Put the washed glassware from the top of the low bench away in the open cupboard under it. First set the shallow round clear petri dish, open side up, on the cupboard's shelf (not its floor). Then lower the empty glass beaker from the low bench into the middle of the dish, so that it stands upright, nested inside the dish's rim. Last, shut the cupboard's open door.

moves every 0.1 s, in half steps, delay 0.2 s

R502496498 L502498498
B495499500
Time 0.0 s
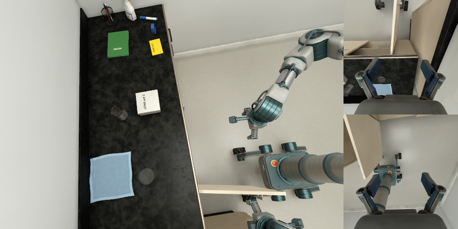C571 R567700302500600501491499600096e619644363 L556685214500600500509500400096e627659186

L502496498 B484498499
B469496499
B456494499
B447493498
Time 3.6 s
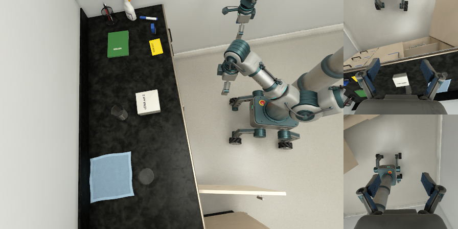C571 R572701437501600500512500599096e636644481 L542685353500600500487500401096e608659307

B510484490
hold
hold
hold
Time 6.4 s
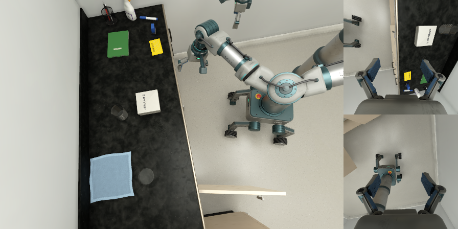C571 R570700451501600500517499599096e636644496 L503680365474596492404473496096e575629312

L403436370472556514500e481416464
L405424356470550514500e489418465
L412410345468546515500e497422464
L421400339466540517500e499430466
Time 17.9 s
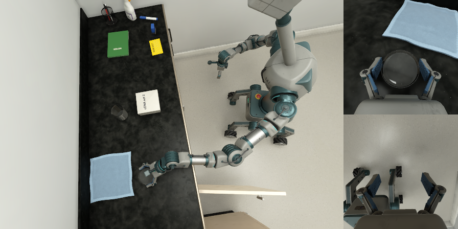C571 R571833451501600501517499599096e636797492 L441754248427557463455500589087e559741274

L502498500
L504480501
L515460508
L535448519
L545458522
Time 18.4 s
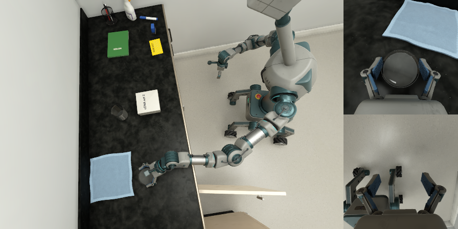C571 R571834450501600501517499599096e636797492 L441754248427558463454500589086e559740274

L539474519
L526484513500502500500
L513490506
L505496503500500500500
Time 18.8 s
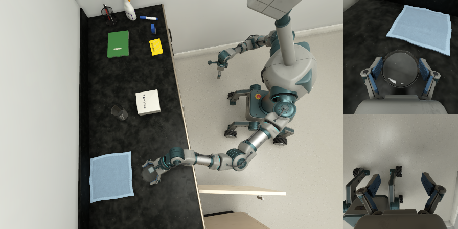C571 R571833450501600501517499599096e636797493 L448746252427557462454500589086e564740268

hold
L502496502
hold
hold
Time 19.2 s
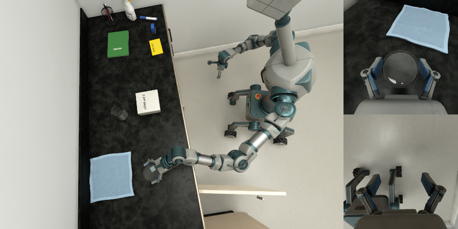C571 R571833451501600501517499599096e636797493 L449745253427557463455500589086e565740267

L505492503
L505490503
hold
L504496501
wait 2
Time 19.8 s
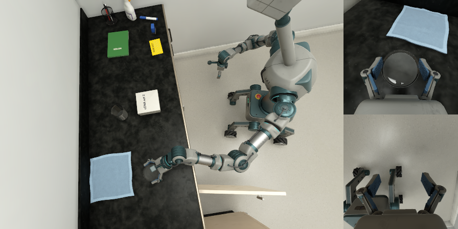C571 R571833451501600501517499599096e636797493 L450745253427557463455500589086e565740267

L527494506500502500500
L554492511500506500500
L581490513500510500500
L595492517500512500500
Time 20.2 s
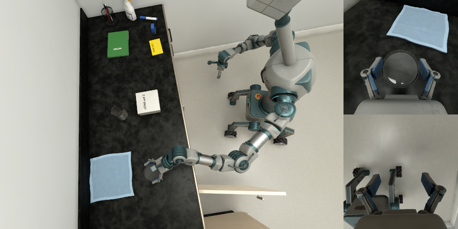C571 R570834451501600501517499599096e636797493 L452745253427557463455500589086e567740265

L604492520502512500500
L608492521502512500500
L608492523500514498500
L608492523500514498500
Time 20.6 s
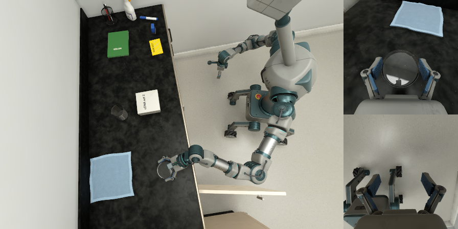C571 R571833450501600501517499599096e636797493 L471744257424556469462500592086e586738251

L610492523502514498500
L610494523502514498500e609412487
L610496523502514498500e607422499
L608500521500514498500e606430509
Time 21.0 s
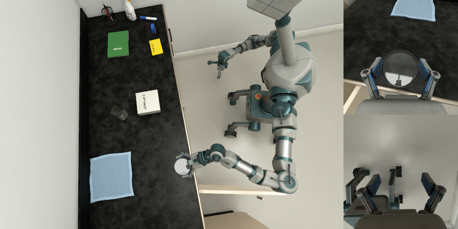C571 R571833450501600501517499599096e636797493 L494743261421556476471500596086e611721242

L604512524500514498500e599442517
L595534527502514498500e585462518
L571562529502514498500e554490511
L547584530500514498500e518514500
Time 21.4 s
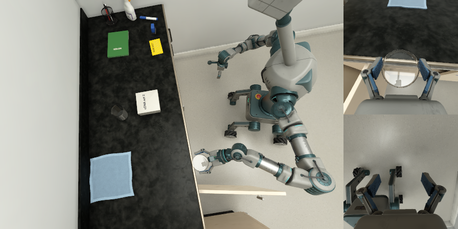C571 R571833451501600501517499599096e636797493 L517745266419556483480501598086e635705244

L522598529500512498500e488538488
L508602527502510500500e467550482
L501602524500508500500e457552482
L499602524500508500500e451552485
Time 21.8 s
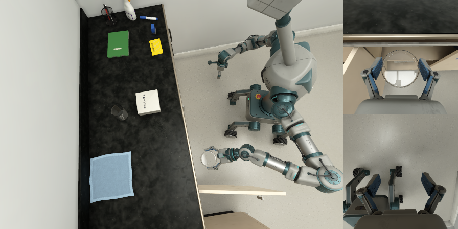C571 R571834451501600501517499599096e636797492 L528762272418557492490500599086e642707245

L497602525500508498500e446552487
L498600527500510498500
L500600526500510500500
L497602525500508500500
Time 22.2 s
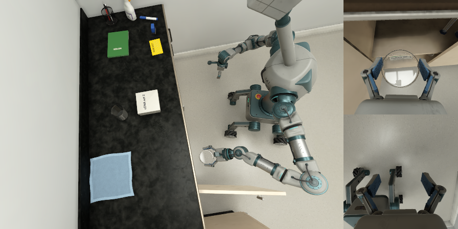C571 R571834450501600501517499599096e636797492 L527785277418557497496500600086e633718242

L487598522498508500500
L474594518498506500500
L459584514500504500500
L450568507
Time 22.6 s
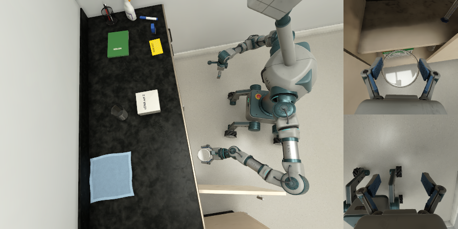C571 R571833450501600501517499599096e636797492 L525808283418557502503500600086e619727241

L454544502500502498500
L466524501
L484508498
L496498499
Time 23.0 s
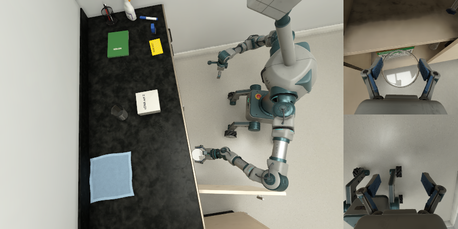C571 R570834450501600501517499599096e636797492 L515824284418557505506500600086e603736244

hold
hold
hold
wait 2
L500496500
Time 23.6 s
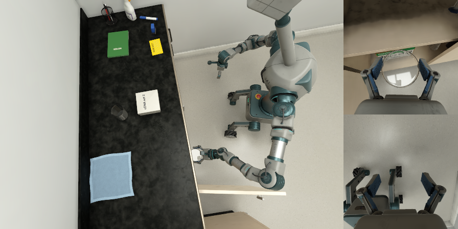C571 R571833451501600501517499599096e636797493 L513826284418558505506500600086e601737245

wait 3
L476500501
L445504499e454514518
L419508497e437518527
L402508495
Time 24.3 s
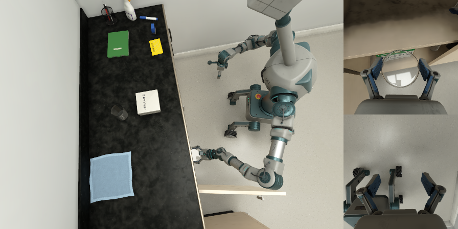C571 R571833451501600501517499599096e636797493 L509826284418557505506500600086e599738246

L396510496
L393510497
L392510495
L398512496
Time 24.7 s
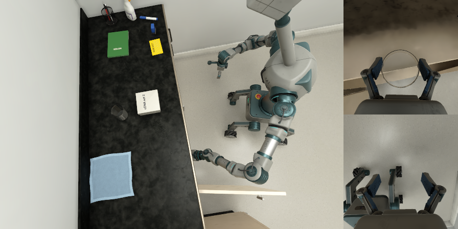C571 R571833450501600501517499599096e636797492 L487829283418558505506500600086e586742252

L423520497
L449526499
L478528499
L496524499
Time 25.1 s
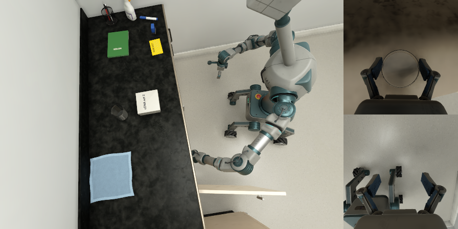C571 R571834450501600501517499599096e636797493 L467834282418558505506500600086e572749263

L504514499500498502500
hold
hold
L504502501498500498510
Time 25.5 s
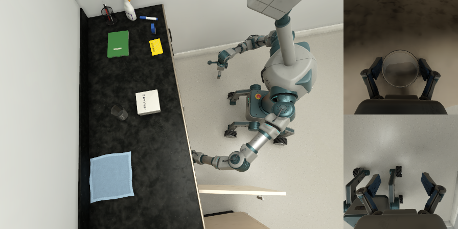C571 R571833451501600501517499599096e636797493 L465838282418556505505499600086e570755267

hold
hold
hold
L506494499
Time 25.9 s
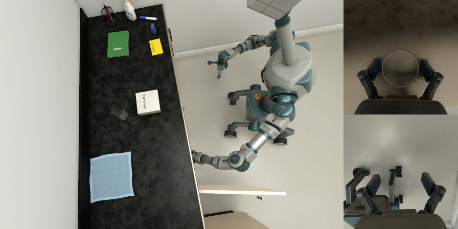C571 R571834451501600501517499599096e636797493 L465839282418557504505500600096e570755267

L522482499
L542466498
L563456499e529452460
L577458501498500498500e538452456
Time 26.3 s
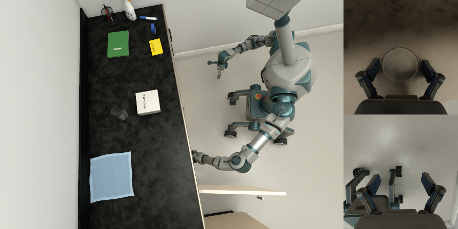C571 R571834450501600501517499599096e636797492 L468837281418557504505500600096e571753265

L591464504e554462454
L604470506e564472455
L608474507e567476458
L610476507e569478462
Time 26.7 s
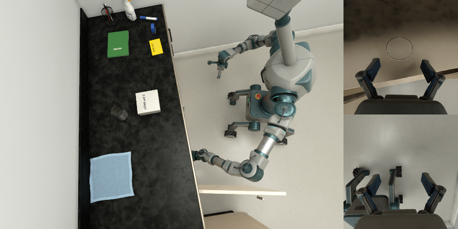C571 R570833451501600501517499599096e636797493 L486829282419558503505501600096e581743255

L606466506e572474466
L601452500500498502500
L587436490500496502500
L570420480501494504500
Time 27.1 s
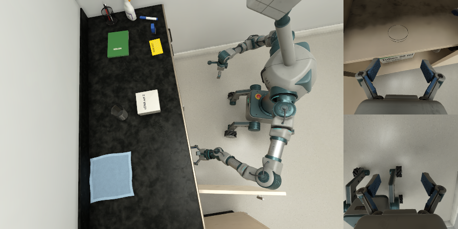C571 R571833450501600501517499599096e636797493 L509823283419558503504501600096e598737246

L548404471501494504500
L532396465499492504500
L517392461499490504500
L509392460499490504500
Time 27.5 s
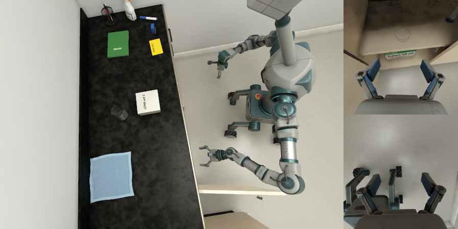C571 R571833451501600501517499599096e636797493 L523806278417556499499501600096e618729241

L505390461499490504500e557464504
L507390461499490504500e553462507
L507390461499490506500e544460510
L505392461499490506500e540458511
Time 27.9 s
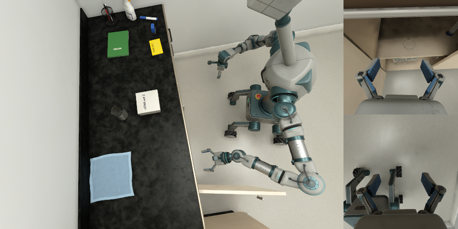C571 R571833451501600501517499599096e636797493 L525783270416554492492502600096e634720242

L503394461499490504500e530458514
L501392462499488504500e522456515
L489394461499486506500e507466509
L474398459499486508500e486476504
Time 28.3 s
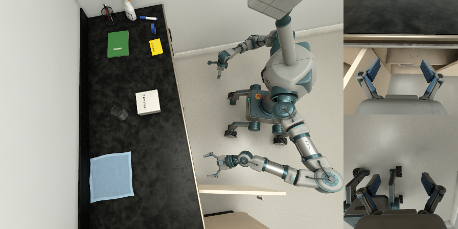C571 R571834450501600501517499599096e636797492 L525760261416552485484502599096e644710245

L452410458499484508500e458496492
L434422461499480508500e433518483
L425438466499480508500e414534480
L423454472499482508500e407544483
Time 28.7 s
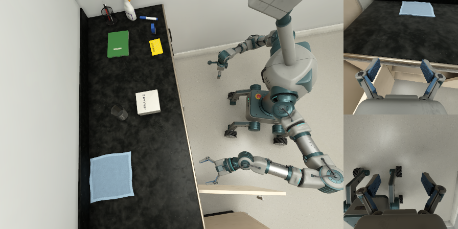C571 R571833451501600501517499599096e636797492 L517740252415547475473502596096e643704246

L438468478499486508500e420542489
L458480488497490506500e441534494
L481486495499494504500e465524497
L496492499e484514498
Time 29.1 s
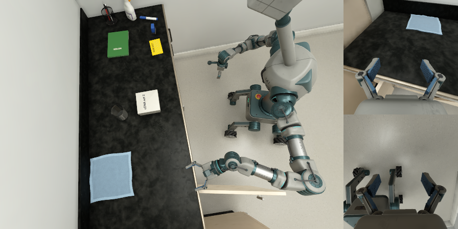C571 R571834450501600501517499599096e636797492 L503732246417544465462500592096e626711243

hold
L502498502498500500500
B501499499
B504500492
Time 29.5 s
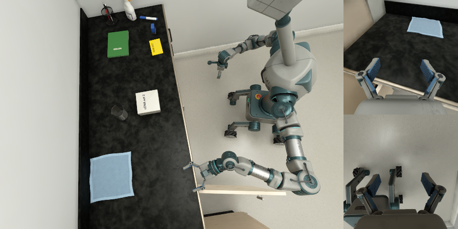C571 R571833450501600501517499599096e636797493 L501731246417543464460500592096e623714242

B512502478
B520504462
B527505449
B533505439
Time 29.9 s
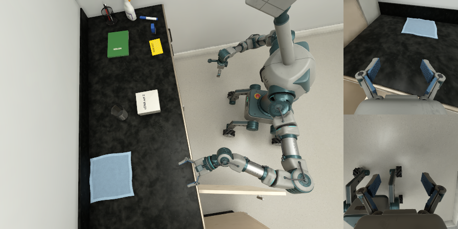C571 R571833455500600501521499598096e637797494 L492731253415542468464501593096e617713244

B537505433
B538505431
B536505432
B533505437
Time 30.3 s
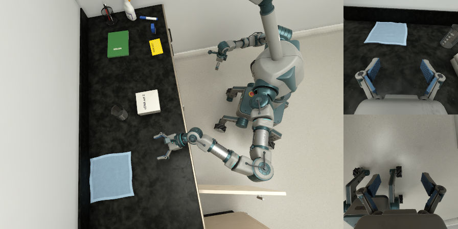C571 R572834472501600500539499592096e644797498 L456731289411543484482501598096e580714255

B528505447
B521504460
B513502475
B505501490
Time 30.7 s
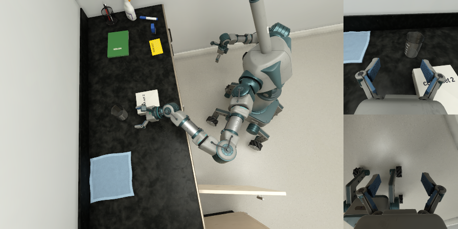C571 R576834488501600500555500584096e652797501 L430731329410543499500501600096e543714275

hold
hold
hold
hold
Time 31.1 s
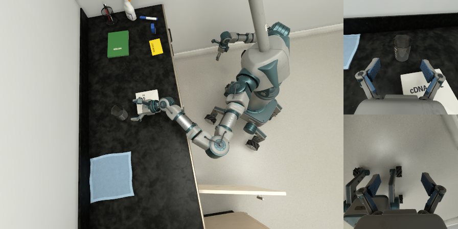C571 R577833491501600500557499582096e654797501 L427731335410542502503501600096e535713280

hold
L500498500
L485508503
L467520507
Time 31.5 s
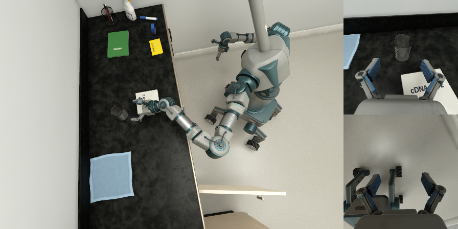C571 R577833491501600500557499582096e654797501 L426731335410543502503501600096e535713280

L450530511
L443532511503500501500
L441526508
L444514506
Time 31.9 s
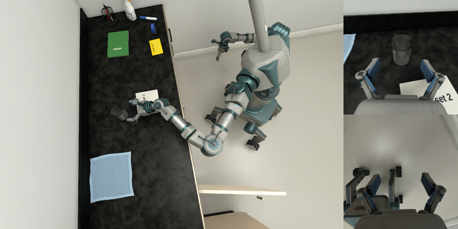C571 R577834491501600500557499582096e654797501 L418737337410543502503501600096e530718283

L450506504
L454500503
L462498501
L469496501
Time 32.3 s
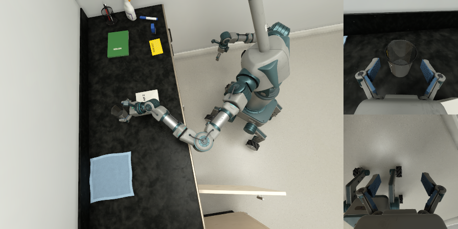C571 R577833491501600500557499582096e654797501 L405741338410543503503500600096e520726289

L484494501
hold
hold
hold
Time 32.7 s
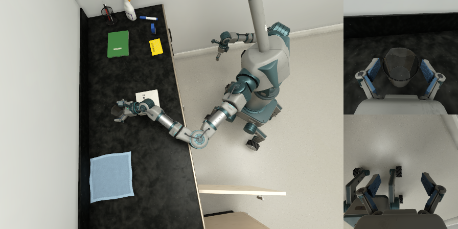C571 R577834491501600500557499582096e654797501 L399741338410543503503500600096e515731293

L503496501500500500464
hold
hold
hold
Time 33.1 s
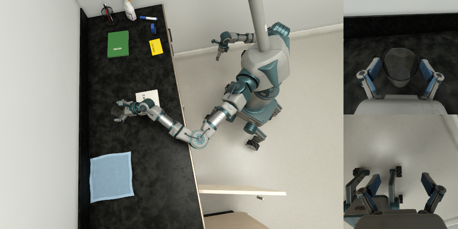C571 R577833491501600500557499582096e654797501 L399741338410543503503500600088e515731293

hold
hold
L503492501
L502472499
L504448499
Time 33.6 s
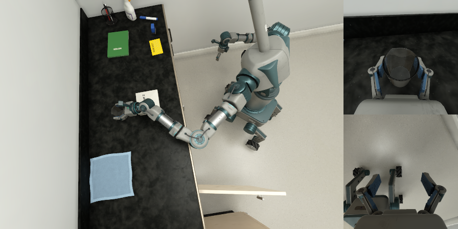C571 R577833491501600500557499582096e654797501 L399741338410543503503500600069e515731293

L516430499
L530424502
L554430510500504500500
L575442520501508502500
